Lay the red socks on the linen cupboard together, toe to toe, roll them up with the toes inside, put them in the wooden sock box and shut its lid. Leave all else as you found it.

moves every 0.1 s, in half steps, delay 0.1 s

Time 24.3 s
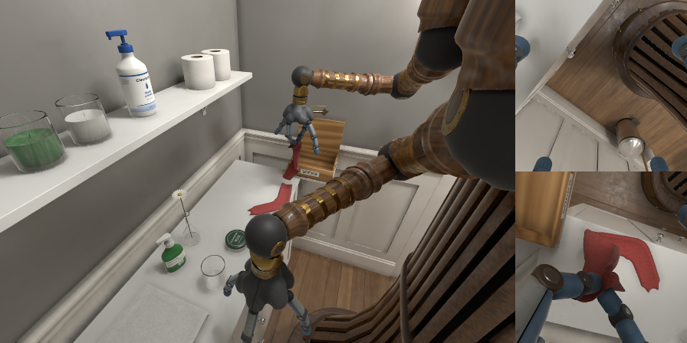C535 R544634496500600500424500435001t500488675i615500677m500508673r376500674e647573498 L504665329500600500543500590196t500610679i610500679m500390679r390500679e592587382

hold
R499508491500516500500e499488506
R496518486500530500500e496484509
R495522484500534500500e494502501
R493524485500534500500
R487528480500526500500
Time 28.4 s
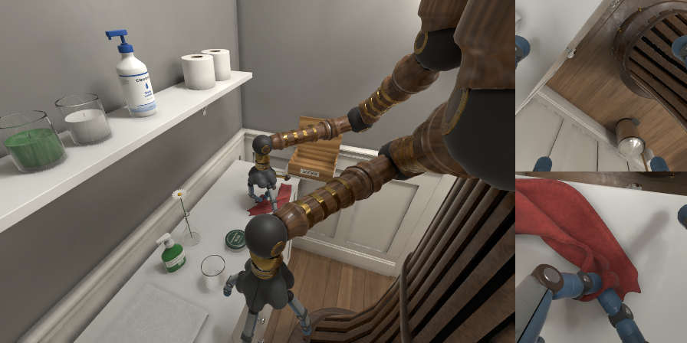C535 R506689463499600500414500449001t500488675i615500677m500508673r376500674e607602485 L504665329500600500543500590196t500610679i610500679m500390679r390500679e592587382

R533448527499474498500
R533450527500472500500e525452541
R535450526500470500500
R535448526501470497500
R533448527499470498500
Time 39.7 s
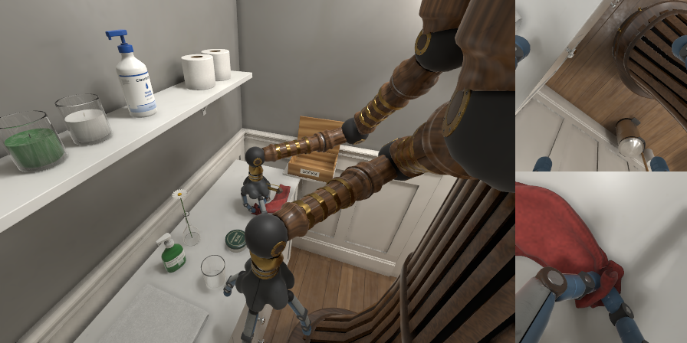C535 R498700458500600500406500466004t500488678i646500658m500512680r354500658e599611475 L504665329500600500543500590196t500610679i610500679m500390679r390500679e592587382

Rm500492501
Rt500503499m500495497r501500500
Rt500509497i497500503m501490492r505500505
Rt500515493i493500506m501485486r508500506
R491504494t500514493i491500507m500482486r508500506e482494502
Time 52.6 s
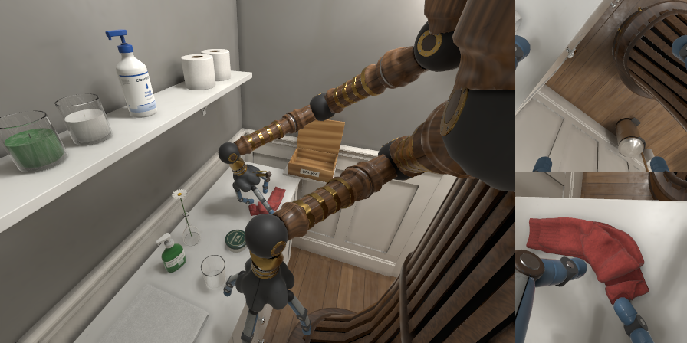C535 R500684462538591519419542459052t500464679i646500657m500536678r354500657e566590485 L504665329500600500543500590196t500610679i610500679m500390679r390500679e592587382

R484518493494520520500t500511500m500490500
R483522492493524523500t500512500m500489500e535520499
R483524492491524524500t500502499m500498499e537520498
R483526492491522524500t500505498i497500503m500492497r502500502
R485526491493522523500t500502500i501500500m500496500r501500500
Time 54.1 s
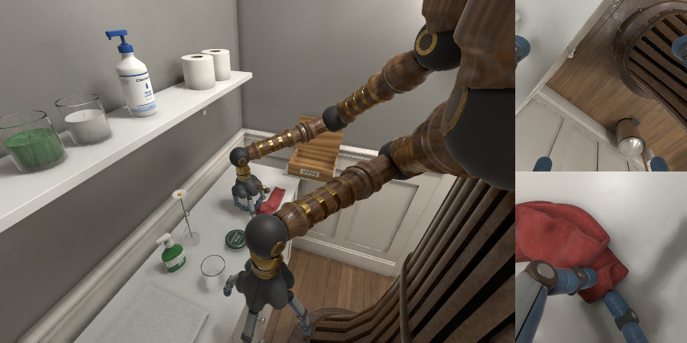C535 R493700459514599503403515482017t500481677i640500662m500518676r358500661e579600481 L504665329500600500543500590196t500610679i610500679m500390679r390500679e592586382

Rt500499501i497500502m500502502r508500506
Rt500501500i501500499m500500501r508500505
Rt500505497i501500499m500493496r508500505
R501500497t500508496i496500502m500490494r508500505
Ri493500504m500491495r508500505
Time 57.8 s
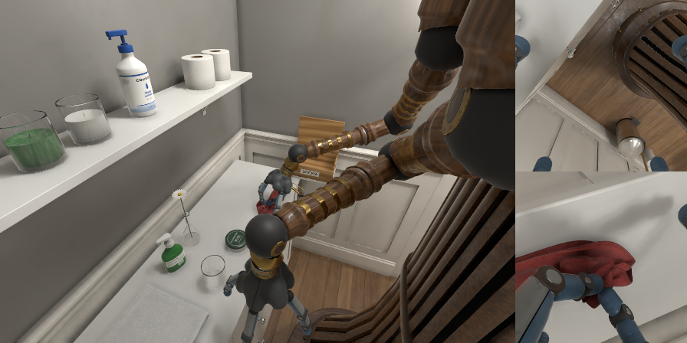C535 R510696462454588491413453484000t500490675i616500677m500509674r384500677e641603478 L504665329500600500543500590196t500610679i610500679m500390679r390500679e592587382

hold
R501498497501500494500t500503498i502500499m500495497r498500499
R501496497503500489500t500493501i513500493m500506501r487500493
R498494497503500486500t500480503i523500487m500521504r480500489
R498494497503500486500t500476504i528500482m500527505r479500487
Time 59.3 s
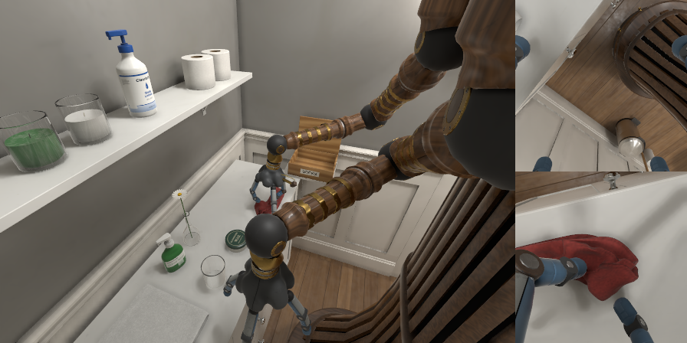C535 R509689462489599498402489482052t500464679i646500657m500536678r355500658e619601486 L504665329500600500543500590196t500610679i610500679m500390679r390500679e592587382

R480470494508496467500
R481482495509488469500
R483492496509484473500
R486496497509482473500
R489500497509480473500
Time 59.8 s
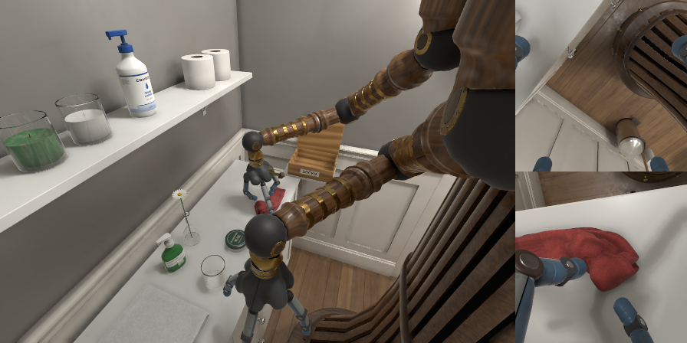C535 R505684462517598506405518473052t500464679i646500657m500536678r354500657e593596490 L503665329500600500543500590196t500610679i610500679m500390679r390500679e592587382

R487500498510480475500
R486500497510480475500
R486500497509482476500
R493500497505488485500
hold
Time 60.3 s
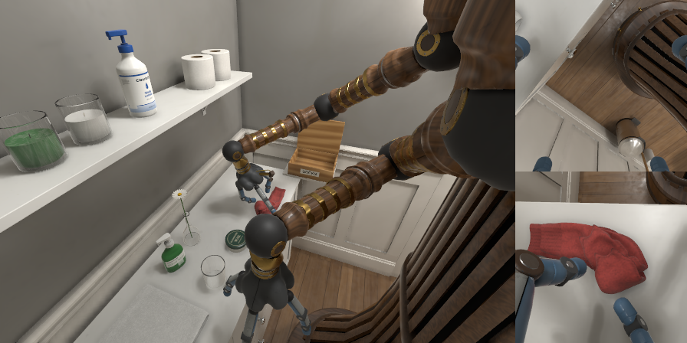C535 R502684463538591518419542459052t500464679i646500657m500536678r354500657e569590486 L503665329500600500543500590196t500610679i610500679m500390679r390500679e592586382

hold
hold
R501498497
R498498497
R498498497502500499500
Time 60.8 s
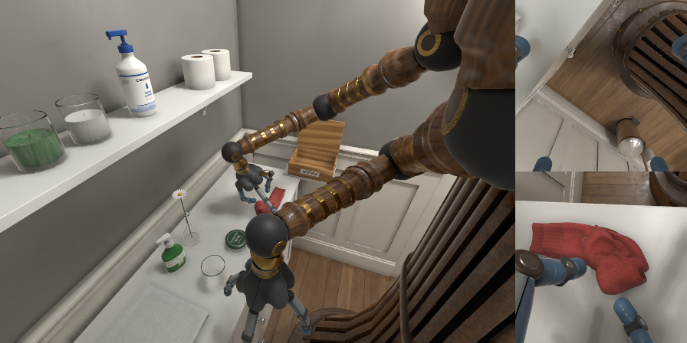C535 R503684463538591519419542459052t500464679i646500657m500536678r354500657e569590486 L504665329500600500543500590196t500610679i610500679m500390679r390500679e592586382

hold
hold
hold
R497510492500514500500
R492524486500526500500
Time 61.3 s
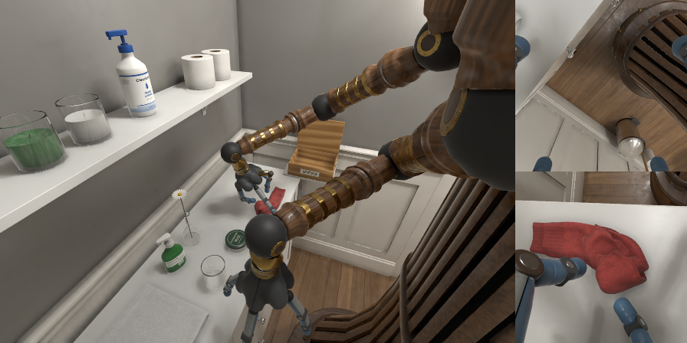C535 R502684463538590519419543460052t500464679i646500657m500536678r354500657e568590486 L504665329500600500543500590196t500610679i610500679m500390679r390500679e592586382

R489530483500530500500
R491528485501530502500
R496528490501520502500e493512485
R501528494501508502500
R504526495
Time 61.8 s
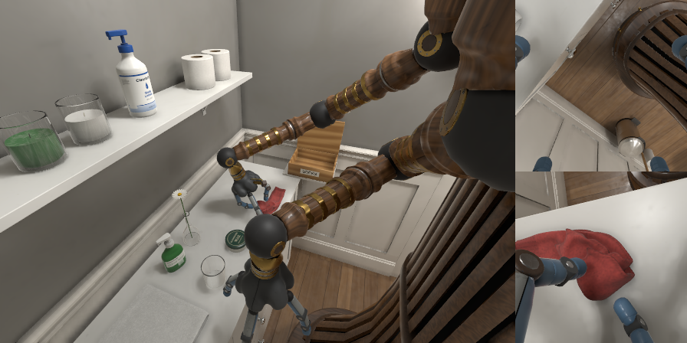C535 R500693460542590509412543481052t500464679i646500657m500536678r354500657e566595480 L503665329500600500543500590196t500610679i610500679m500390679r390500679e592587382

R505524497
R503514498
R502504499
hold
hold
R503498498t500502500m500498500
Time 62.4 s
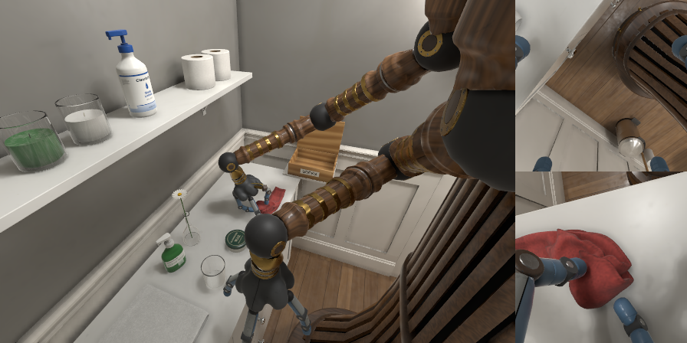C535 R501697459542591509412543481052t500464679i646500657m500536678r354500657e566597478 L504665329500600500543500590196t500610679i610500679m500390679r390500679e592587382

R506500499t500504500m500496500
R506502499t500504500
R506502499t500504500m500496500
R506502499t500504500m500496500
R506502499t500504500m500496500
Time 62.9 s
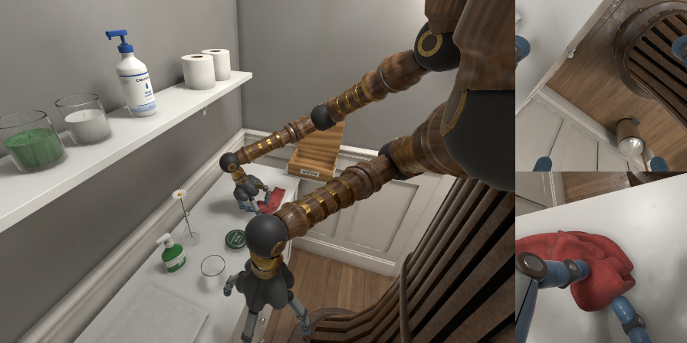C535 R502698460541591509411542481043t500469679i646500657m500532678r354500657e567598478 L504665329500600500543500590196t500610679i610500679m500390679r390500679e592587382

R506502499t500504500m500496500
R506502499t500504500m500496500
R506502499t500504500m500496500
R506502499t500504500m500496500
R506502499t500504500m500496500
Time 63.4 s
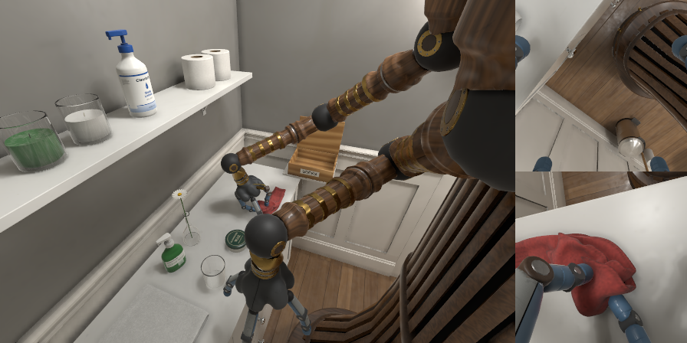C535 R503699460541591509411542481031t500475679i646500657m500525678r354500657e569598478 L504665329500600500543500590196t500610679i610500679m500390679r390500679e592587382

R506502499t500504500m500497501
R506502499t500504500m500497501
R506498499499500503500t500504500m500497501
R509480504496496512500t500505500m500497501
R511458510495492522500t500505500m500496500
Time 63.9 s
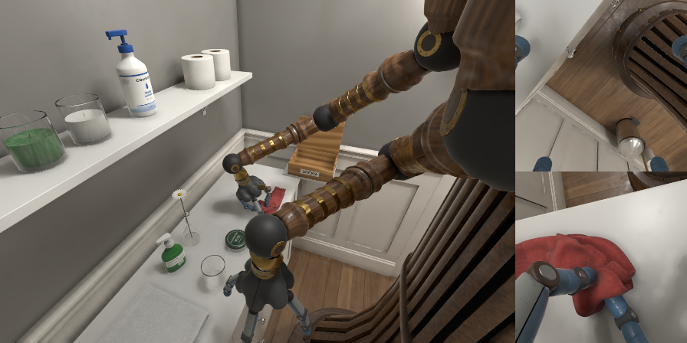C535 R504699460541591509411542481020t500481679i646500657m500520679r354500657e570598479 L504665329500600500543500590196t500610679i610500679m500390679r390500679e592587382

R513448513494488528500t500505500m500495500e581484546
R516450514492488529500t500505500m500494500e586482543
R517456513489488528500t500505500m500495500
R519460512489486528500t500505500m500494499
R518464514489486528500t500505500m500493499
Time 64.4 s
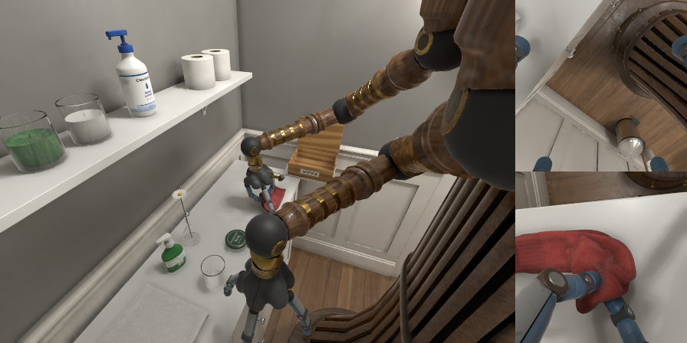C535 R507687464513599504406514467007t500488679i646500657m500515680r354500657e598595491 L504665329500600500543500590196t500610679i610500679m500390679r390500679e592587382

R519470516488486526500t500506500m500492499
R520476513488484526500t500507499m501491499
R520482513486484527500t500506497m501491496
R521490515485484526500t500512493i497500502m501482490r505500504
R521496518485482526500t500517490i493500506m501475485r508500506
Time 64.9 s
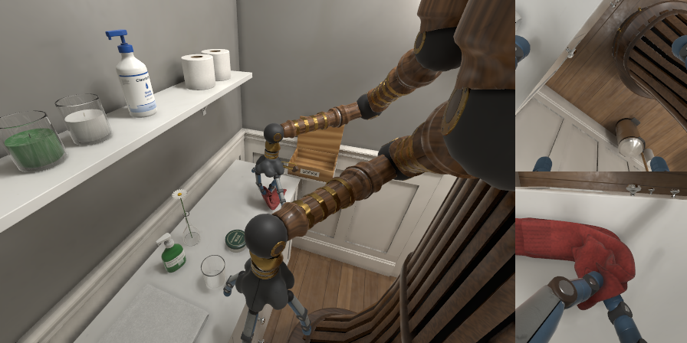C535 R512680468487599493413486454004t500490681i646500658m499514683r354500657e623592493 L504665329500600500543500590196t500610679i610500679m500390679r390500679e592587382

R522506517486480523500t500519490i493500506m501473484r508500506
R524516520485478521500i492500506r508500506
R524524523486478518500i492500506r508500506
R525528525487478517500i492500506r508500505
R526534524488478515500i492500505r508500505
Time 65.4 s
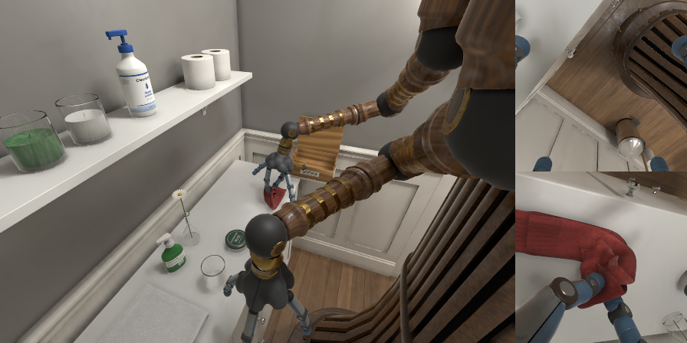C535 R517684474471593476428463441003t500492681i635500666m499514683r366500666e638589491 L504665329500600500543500590196t500610679i610500679m500390679r390500679e592587382

R526540524490480511500i492500505r508500505
R522542520494486506500i492500505r507500504
R515540512496490505500i492500505r507500504
R509524504i492500504r507500504
R504508500i495500502r506500503
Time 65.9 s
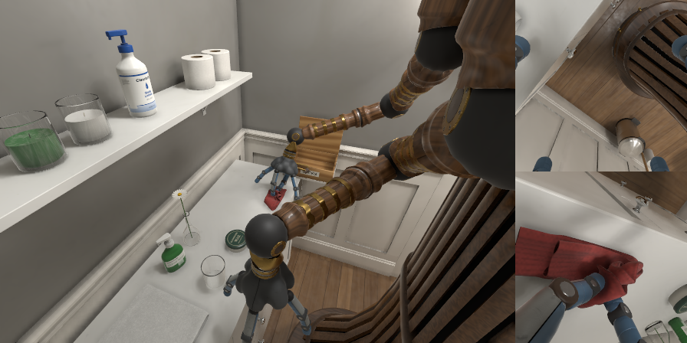C535 R522694479468588465441453435003t500492681i625500673m498514683r376500672e639591490 L504665329500600500543500590196t500610679i610500679m500390679r390500679e592587382

Ri497500501r506500503
Ri496500501
Rr503500502
Ri497500501
R501496497502500499500
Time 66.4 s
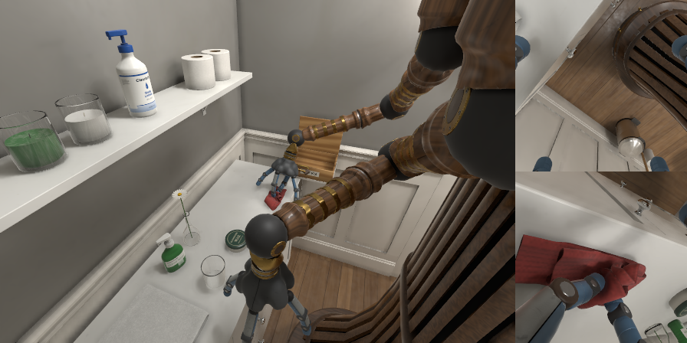C535 R523696479468588465441453434003t500492681i616500677m498514683r384500677e639591489 L504665329500600500543500590196t500610679i610500679m500390679r390500679e592587382

R501496497504500495500t500507494i507500497m502482489r494500497
R500496496507500493500t500488498i516500491m502504494r481500490
R500496496511500491500t500475499i522500487m502520496r478500487
R500496496511500491500t500475500i518500489m502525498e480484517
R500496496511500491500t500478499i513500491m501523500r488500491
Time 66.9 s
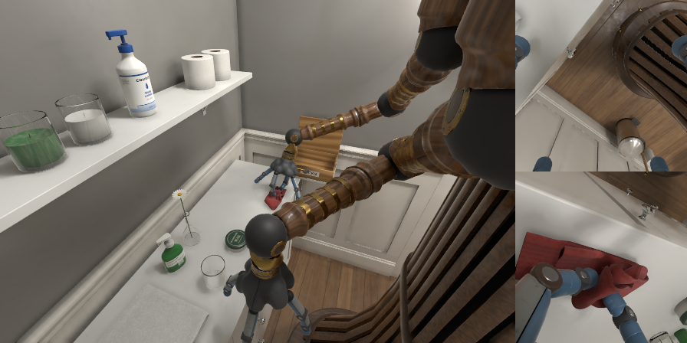C535 R523695479473592471438460432026t500476679i633500667m500522678r366500667e637589491 L504665329500600500543500590196t500610679i610500679m500390679r390500679e592587382

R501494497511500491500t500491499i510500492m500511500r490500492
R501496497511500491500m500503500
R500496496511500491500i505500496m500500501
R500496496511500491500
R500492496510500489500t500501500r499500499
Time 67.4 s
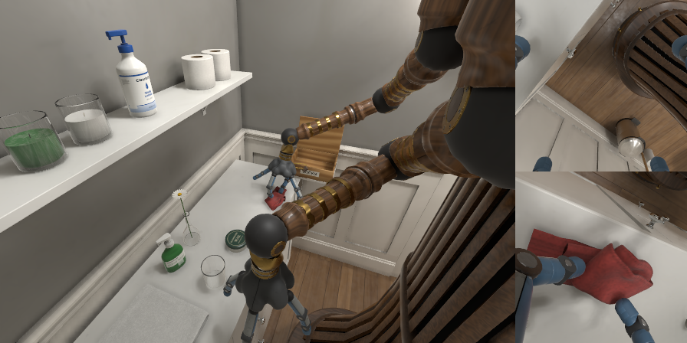C535 R523695479481596480436473429056t500462679i646500657m500538679r355500658e632586495 L504665329500600500543500590196t500610679i610500679m500390679r390500679e592587382

R499476494515500486500
R496458493520500483500
R490452487524500478500
R484456482526500474500
R477470479526498474500
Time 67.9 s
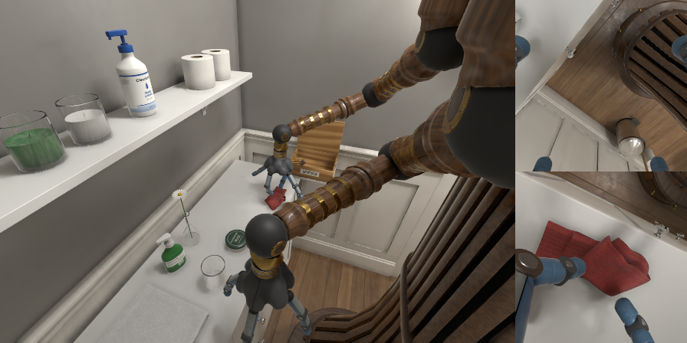C535 R522686478497600497433496426055t500463679i646500657m500537679r355500659e622582500 L504665329500600500543500590196t500610679i610500679m500390679r390500679e592587382

R471484476527498476500
R468494475527500476500
R465500474528500473500
R465502474528500473500
R466502476526500477500
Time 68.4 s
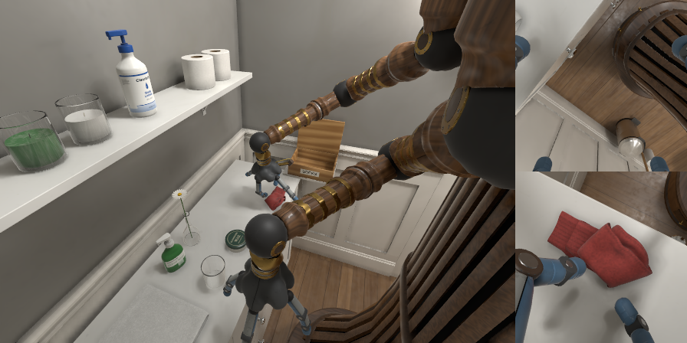C535 R514684473520595522436530429055t500463679i646500657m500537679r355500659e592581500 L504665329500600500543500590196t500610679i610500679m500390679r390500679e592586382

R479500482518500487500
R495498492508498495500
hold
hold
hold
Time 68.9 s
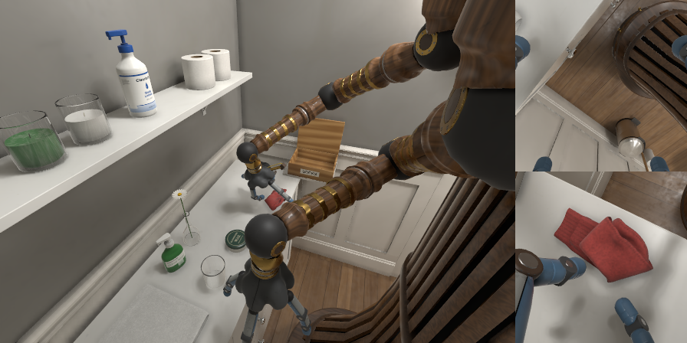C535 R511684471528591532440543433055t500463679i646500657m500537679r355500659e576582495 L504665329500600500543500590196t500610679i610500679m500390679r390500679e592586382

hold
R504508491500514500500
R508516486500528500500e499520487
R511518484500530500500
R511516484500530500500
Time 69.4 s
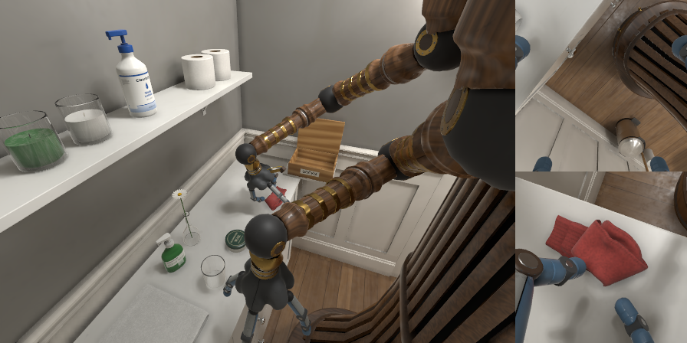C535 R512686470532590528431543441055t500463679i646500657m500537679r355500659e576585493 L503665329500600500543500590196t500610679i610500679m500390679r390500679e592587382

R512518485500532500500
R509520488500528500500
R508522490500518500500
R507524493
R507526496501502502500
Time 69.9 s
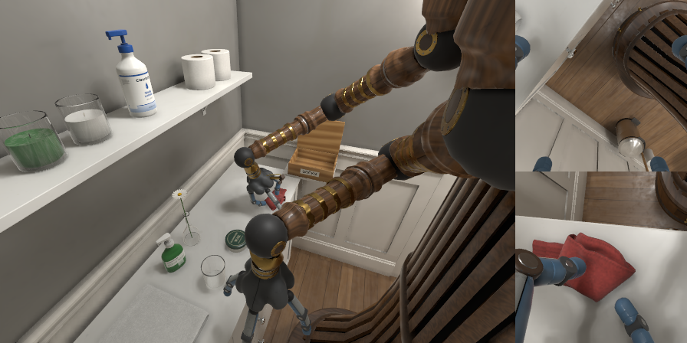C535 R515693467538590519420543459055t500463679i646500657m500537679r355500659e578592488 L504665329500600500543500590196t500610679i610500679m500390679r390500679e592587382

R504526500
R503514501
hold
hold
R503500498t500502500m500497500
R504502500t500504500m500495500
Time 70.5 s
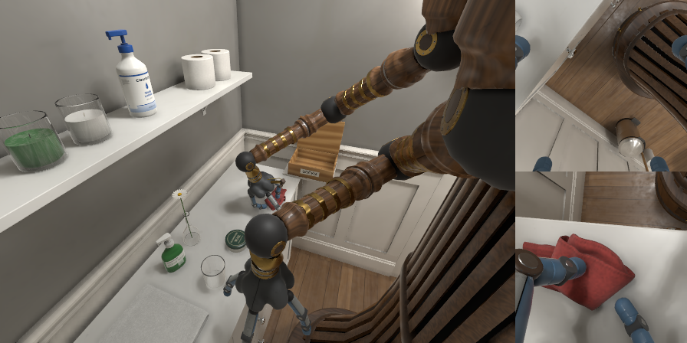C535 R515697467538591519419542459055t500463679i646500657m500537679r355500659e579593487 L504665329500600500543500590196t500610679i610500679m500390679r390500679e592586382

R506502499t500504500m500495500
R506502499t500504500m500495500
R504502500t500504500m500495500
R506502501t500504500m500495500
R506502501t500504500m500495500
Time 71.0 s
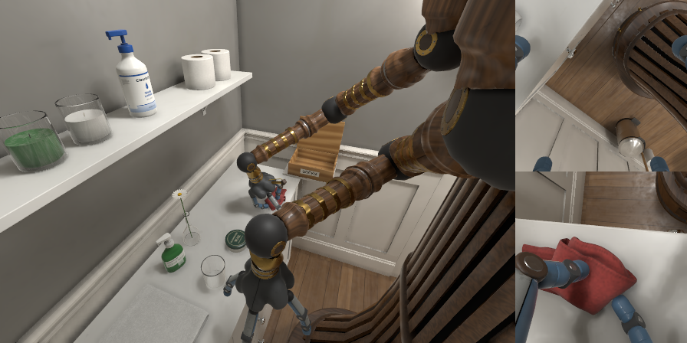C535 R516698467538591519419542459043t500469679i646500657m500531679r355500659e580594487 L504665329500600500543500590196t500610679i610500679m500390679r390500679e592586382

R504502500t500504501m500494500
R504502500t500504500m500495500
R506502499t500505500m500495500
R506502499t500506500m500495500
R504502500m500495500
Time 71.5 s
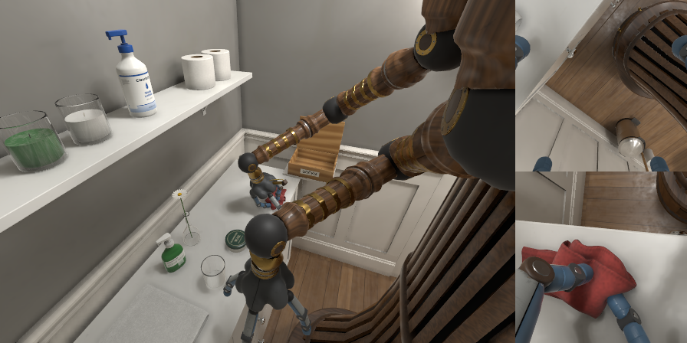C535 R517699468538591519419542459029t500475679i646500657m500523679r355500659e581594487 L504665329500600500543500590196t500610679i610500679m500390679r390500679e592587382

R506502501t500505500m500495500
R506500501498500501500t500506500m500495500
R504482507493496511500t500506499m500495500
R503462512489490524500t500506500m500495500e565474540
R506454517485488528500t500506499m500494499
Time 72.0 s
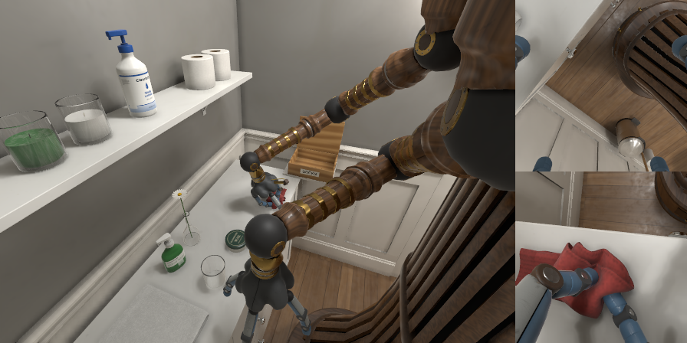C535 R518698469534592518418538457014t500483679i646500657m500517679r355500659e585593489 L503665329500600500543500590196t500610679i610500679m500390679r390500679e592587382

R509456515482488528500t500506499m500494499
R512462516482488528500t500506499m500493499
R512466516482486528500t500506500m500492499
R512470519481486526500t500503498m500494497
R513474518480484524500t500509495i497500502m500486492r501500500
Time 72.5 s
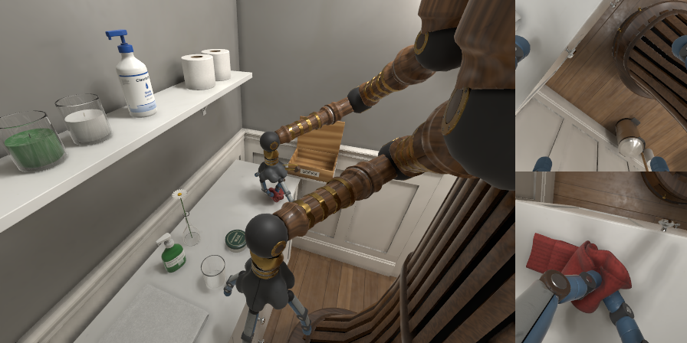C535 R520687474504600503419506442007t500487681i646500657m500514682r355500659e614585499 L504665329500600500543500590196t500610679i610500679m500390679r390500679e592587382

R513480518480484524500t500515492i493500506m500478488r504500503
R513486518478484525500t500517491i492500506m500475486r508500506
R514494519479482523500i492500506r507500506
R515502524479480520500i492500506r505500504
R514512527479480520500i492500505r502500502
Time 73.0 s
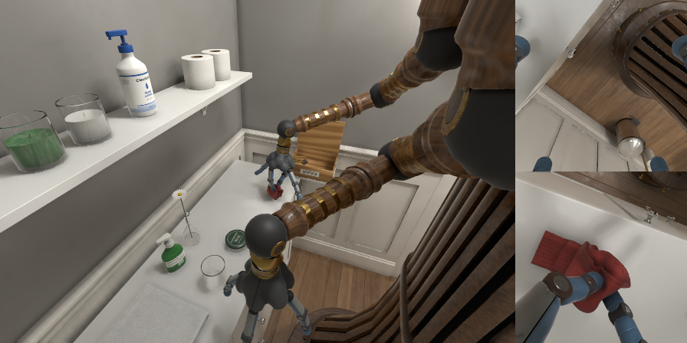C535 R522684478485598485430479432005t500489680i638500664m499514682r367500668e631582498 L504665329500600500543500590196t500610679i610500679m500390679r390500679e592587382

R515518528478478518500i492500505r503500502
R518524529481476514500i492500505
R517530532484476512500i492500505m501474484
R515538528489480509500i492500505
R513538520494486506500i491500504
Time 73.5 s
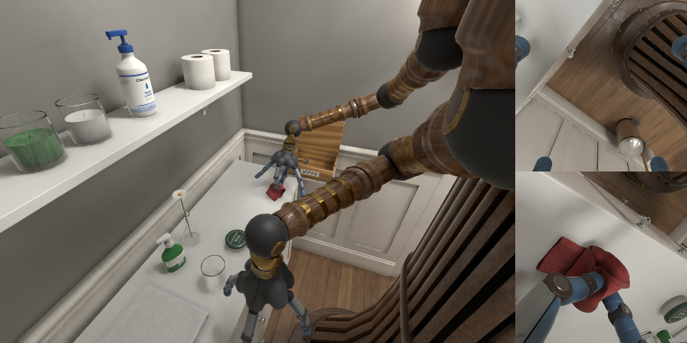C535 R526689486477590464450457425005t500490680i627500671m498514682r372500672e636583496 L504665329500600500543500590196t500610679i610500679m500390679r390500679e592587382

R507524507498494504500i492500504
Ri494500503
Rr498500499
hold
hold
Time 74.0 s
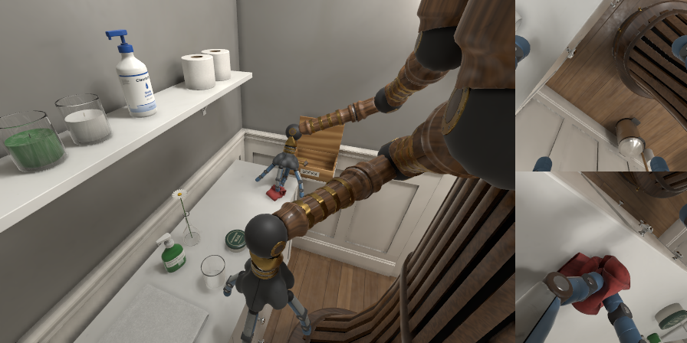C535 R527695489476588459457453423005t500490680i616500677m498514682r373500672e635586495 L504665329500600500543500590196t500610679i610500679m500390679r390500679e592587382

hold
R501496497505500497500t500514492m502475485e490488511
R501496497510500494500t500503496i509500496m502488491r495500496
R501496497512500493500t500481501i520500489m502511496r488500491
R501496494512500493500t500474500i519500489m502528500r489500492
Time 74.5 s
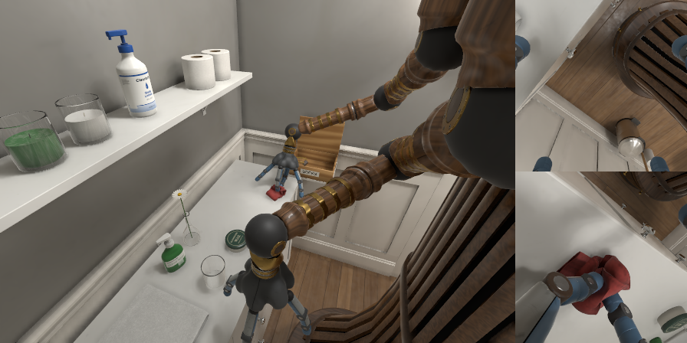C535 R527695489479591464455458421006t500488679i620500675m498514681r369500670e633583497 L504665329500600500543500590196t500610679i610500679m500390679r390500679e592587382

R500494496512500493500t500477500i516500489m501529499r489500491
R501496497512500493500t500484499i513500490m500521500r493500493
R500496496512498493500t500493499i511500491m500507499
R500496496513498494500m500501500r497500497
R500496496513500494500r497500497
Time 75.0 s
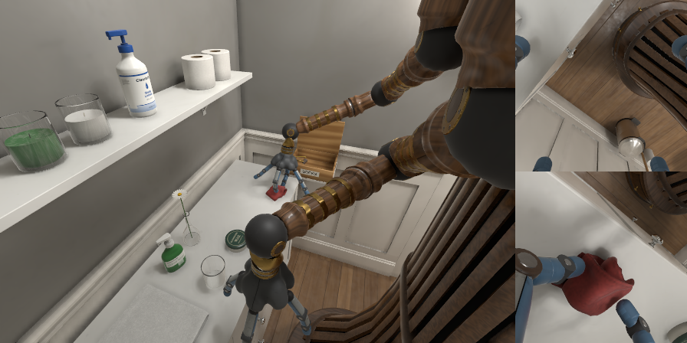C535 R527694489485595473453469417060t500460679i643500660m500541679r360500662e631580499 L504665329500600500543500590196t500610679i610500679m500390679r390500679e592587382

R502492496514500492500r497500497
R500474493517500489500r497500497
R496456490523500488500r496500497e467462527
R492454484528500485500e449464527
R489462479531500481500
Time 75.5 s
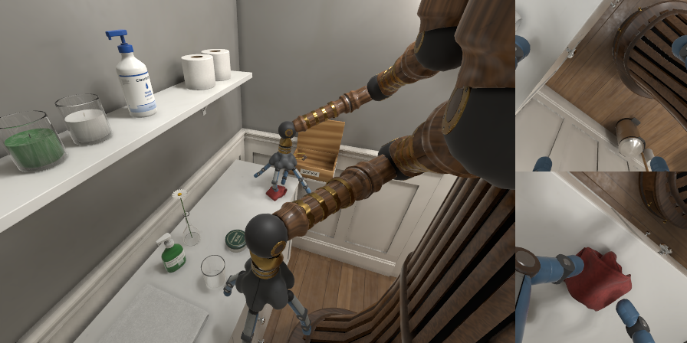C535 R527689489493599488451486414061t500460679i646500657m500540679r362500665e626574504 L504665329500600500543500590196t500610679i610500679m500390679r390500679e592587382

R484474477532500480500r495500496
R479486478532500480500r495500496
R477496479531500481500r496500496
R476500477532500483500
R475502475533498482500r497500498
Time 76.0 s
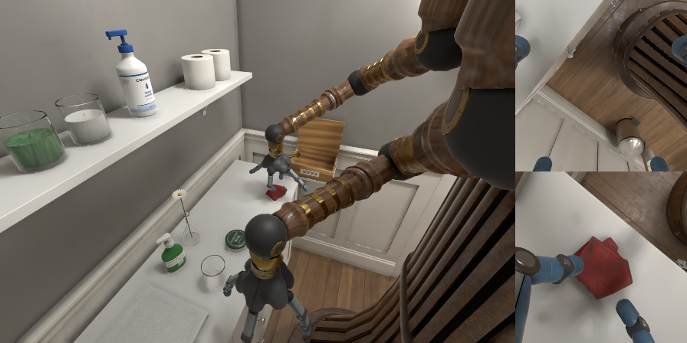C535 R523684484511597520452523416061t500460679i646500657m500540679r356500660e599572506 L503665329500600500543500590196t500610679i610500679m500390679r390500679e592587382

R478502476531498481500r495500496
R488500484519500488500r497500497
hold
R502500499502500499500
hold
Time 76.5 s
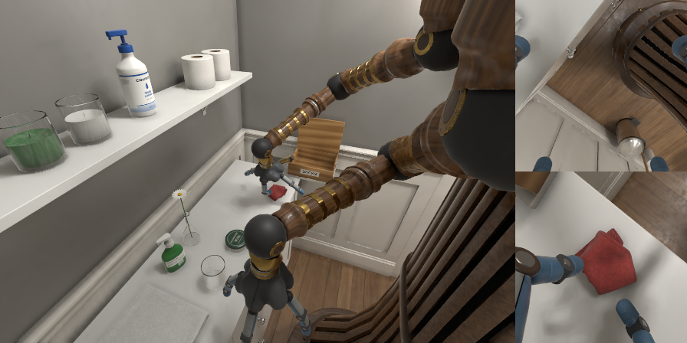C535 R519684482521591537455542421061t500460679i646500657m500540679r354500657e586575502 L503665329500600500543500590196t500610679i610500679m500390679r390500679e592586382

hold
R500498496
Rt500490503i495500504m500510503r505500504
Rt500473506i484500512m500532506r516500512
Rt500449504i472500518m500555503r528500518
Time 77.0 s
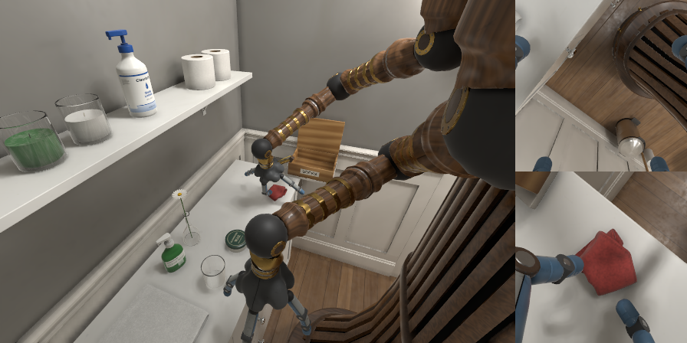C535 R519684482521591537455542421070t500455680i644500659m500544680r356500659e585575502 L503665329500600500543500590196t500610679i610500679m500390679r390500679e592587382

Rt500442498i469500517m500559497r531500517
Rt500460495m500542494
Rt500478495
Rt500491497
hold
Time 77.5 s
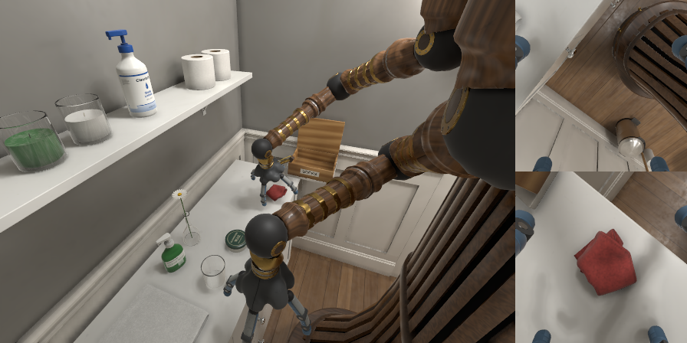C535 R519684482521591537455542421195t500393680i611500678m500608680r389500678e585575502 L504665329500600500543500590196t500610679i610500679m500390679r390500679e592587382

Rt500499499
R502498499501502502500t500507500i496500501m500498500r504500501
R503498501499514506500t500513500i490500500m500492499r510500500
R504498500496528509500t500512500i487500500m500489500r513500500
R506498501495534510500t500509500i489500500m500489500r511500500
